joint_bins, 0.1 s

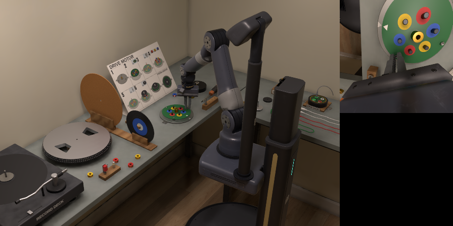R joints 28 35 95 0 50 35, 432 -199 33, -1 0 -100, 89 45 -1, 8. Torso joints 428. Base. Camera -624 1637 1261, 46 -72 -51, -84 -54 0

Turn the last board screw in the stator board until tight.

128 128 128 127 129 90 0 128 128 128 128
